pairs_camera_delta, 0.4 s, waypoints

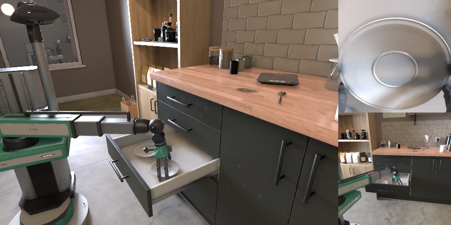R -19 293 1071, 17 92 35, 9 -37 93, 126, tips 18 -79 143, 18 81 142, -18 79 143, -18 -80 143. Camera 1149, -3 -93 -36

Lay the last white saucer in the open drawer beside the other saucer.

position x=+0 y=+1 z=+0 rotation rx=-0.4 ry=+0.0 rz=+0.2 thumb thumb_x=-1 thumb_y=+18 thumb_z=+6 index index_x=+1 index_y=-27 index_z=+9 middle middle_x=+1 middle_y=-23 middle_z=+7 ring ring_x=+1 ring_y=+24 ring_z=+7
